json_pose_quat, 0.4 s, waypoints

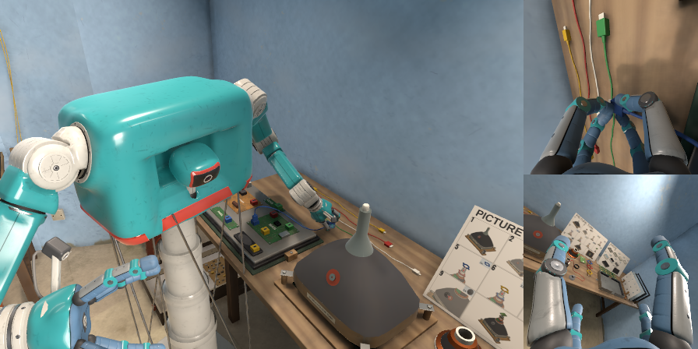R 439 -319 454, 53 84 -7, 85 -53 1, 126, tips 0 -73 123, 72 0 123, 0 72 123, -72 0 123. L 211 519 33, 25 61 -75, 49 -75 -44, 9, tips 0 17 121, 3 0 115, 0 -6 115, -18 0 122. Base. Camera 742 -454 801, -59 65 -47, 74 67 0
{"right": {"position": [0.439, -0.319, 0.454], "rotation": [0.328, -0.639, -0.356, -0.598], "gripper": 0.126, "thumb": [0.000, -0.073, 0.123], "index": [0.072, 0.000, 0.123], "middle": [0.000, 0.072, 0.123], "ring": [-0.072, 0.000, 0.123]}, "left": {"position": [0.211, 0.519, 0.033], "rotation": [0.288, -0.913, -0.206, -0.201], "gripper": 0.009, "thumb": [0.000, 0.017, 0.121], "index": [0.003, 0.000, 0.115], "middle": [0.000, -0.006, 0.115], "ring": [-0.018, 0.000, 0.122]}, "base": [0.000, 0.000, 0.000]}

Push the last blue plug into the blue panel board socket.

{"left": {"position": [0.188, 0.514, 0.033], "rotation": [0.111, -0.971, -0.100, -0.186], "gripper": 0.000, "thumb": [0.000, 0.005, 0.115], "index": [0.000, 0.000, 0.112], "middle": [0.000, 0.000, 0.113], "ring": [0.003, 0.000, 0.109]}}
